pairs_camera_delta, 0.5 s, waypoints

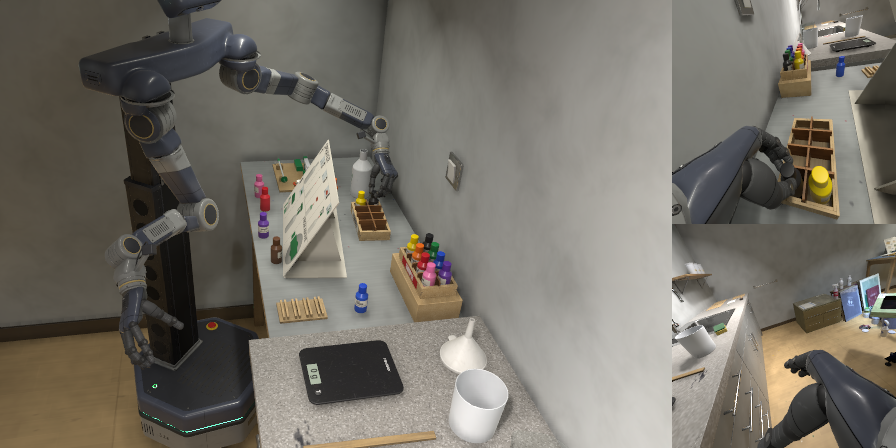R -382 262 1270, 68 71 16, -33 49 -81, 96, tips 15 -12 123, 21 106 124, 4 106 125, -13 107 122, -28 104 102. L 138 -111 2008, -36 90 26, -64 -44 63, 16, tips 15 -31 124, 24 -62 125, 6 -61 125, -10 -42 56, -22 -41 51. Base. Camera 1067, 6 -84 -54

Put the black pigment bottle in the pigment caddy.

R: position x=+0 y=+0 z=+0 rotation rx=-0.1 ry=+0.0 rz=+0.1 thumb thumb_x=+0 thumb_y=+0 thumb_z=+0 | L: position x=+0 y=+0 z=+0 rotation rx=+0.0 ry=+0.0 rz=-0.1 grip=+12 thumb thumb_x=+0 thumb_y=+6 thumb_z=+0 index index_x=+0 index_y=-7 index_z=+0 middle middle_x=+0 middle_y=-8 middle_z=+0 ring ring_x=+0 ring_y=+0 ring_z=+1 little little_x=+0 little_y=+0 little_z=+1 | base forward=+0 left=+0 turn_left=+0.0
